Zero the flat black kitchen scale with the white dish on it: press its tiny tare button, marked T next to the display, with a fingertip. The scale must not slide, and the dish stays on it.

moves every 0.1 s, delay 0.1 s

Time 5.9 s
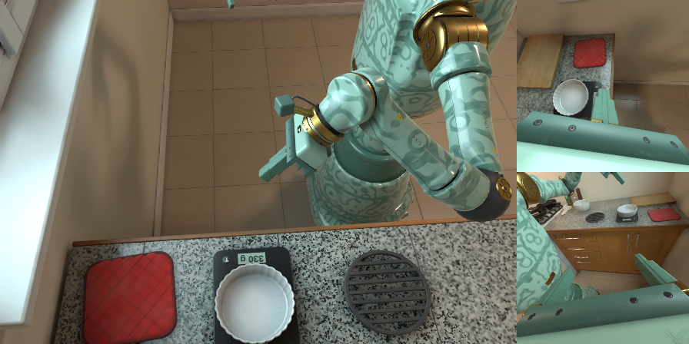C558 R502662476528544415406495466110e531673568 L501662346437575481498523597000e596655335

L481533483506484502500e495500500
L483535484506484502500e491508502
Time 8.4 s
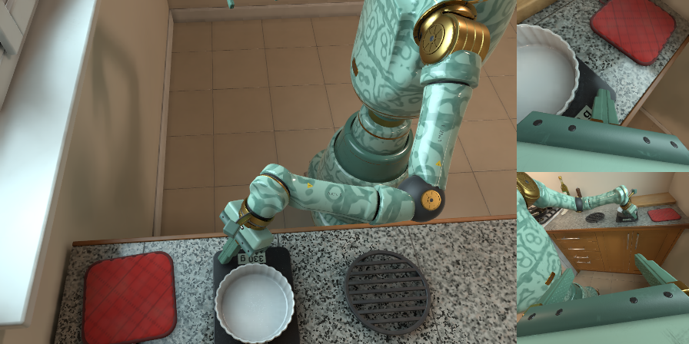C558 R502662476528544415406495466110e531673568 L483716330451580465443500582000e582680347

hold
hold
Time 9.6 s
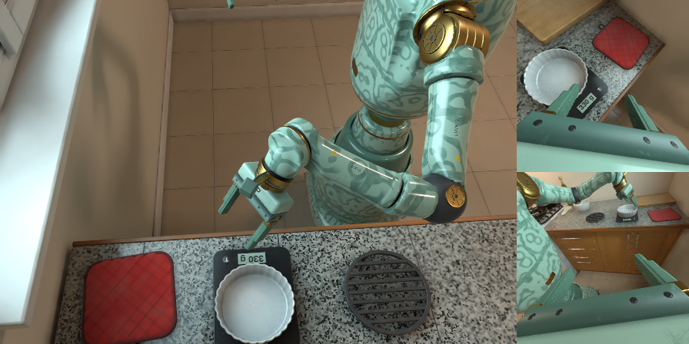C558 R502662476529544415406495466110e531673568 L492685337450579465443500582110e586665339

L513480509
L509486507
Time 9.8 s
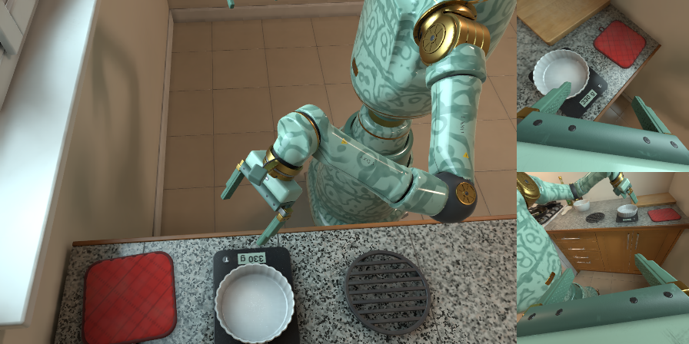C558 R502662476528544415406495466110e531673568 L495681339450579465443500582110e588661337

L507491505
L504495502
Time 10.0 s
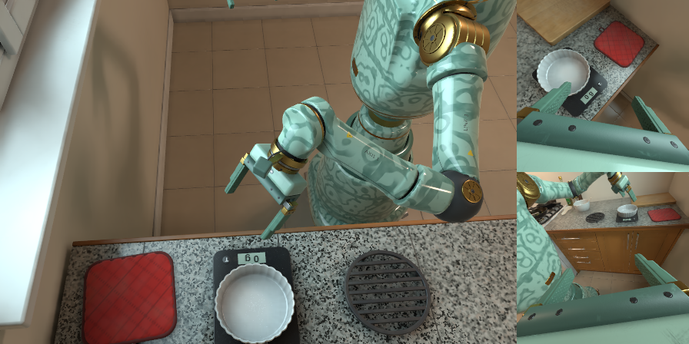C558 R502662476528544415406495466110e531673568 L497679340450580465443500582110e588659337

hold
hold
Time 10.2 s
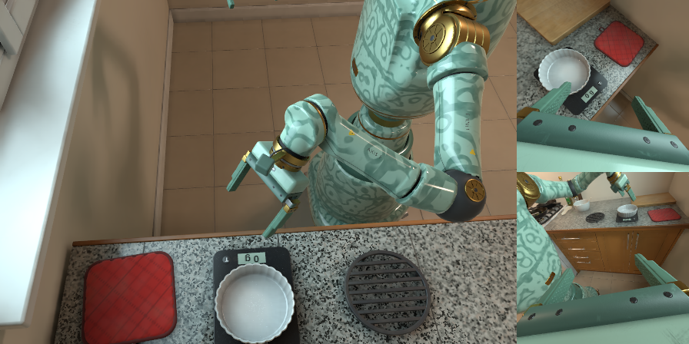C558 R502662476528544415406495466110e531673568 L497678340451580465443500582110e589659337

hold
hold
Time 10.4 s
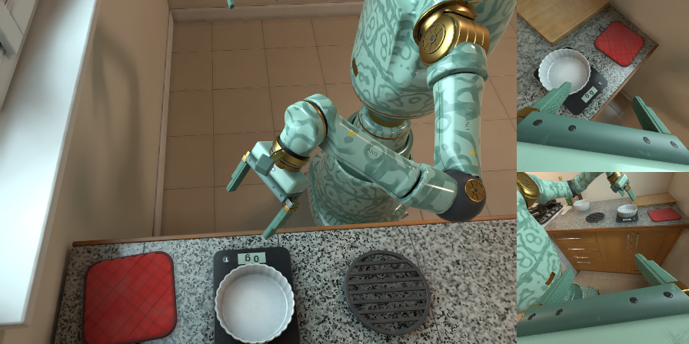C558 R502662476528544415406495466110e531673568 L497678340451580465443500582110e589659337

hold
hold
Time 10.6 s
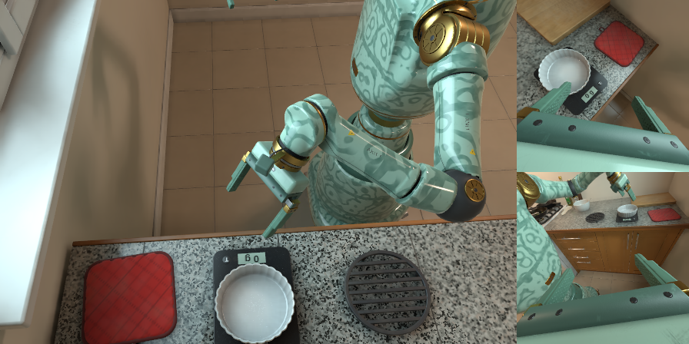C558 R502662476528544415406495466110e531673568 L497678340451580465443500582110e588659337

hold
hold
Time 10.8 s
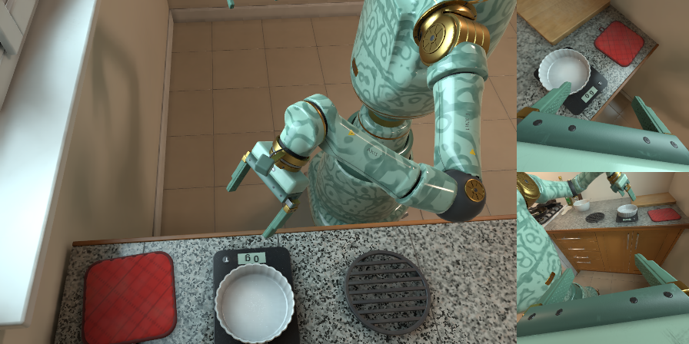C558 R502662476528544415406495466110e531673568 L497678340451580465443500582110e588659337

hold
hold
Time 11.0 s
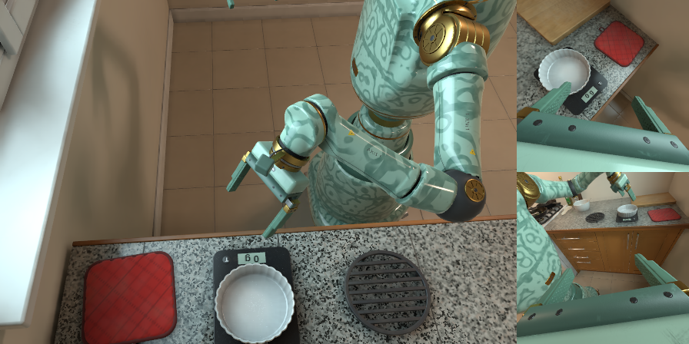C558 R502662476528544415406495466110e531673568 L497678340451580465443500582110e588659337

done
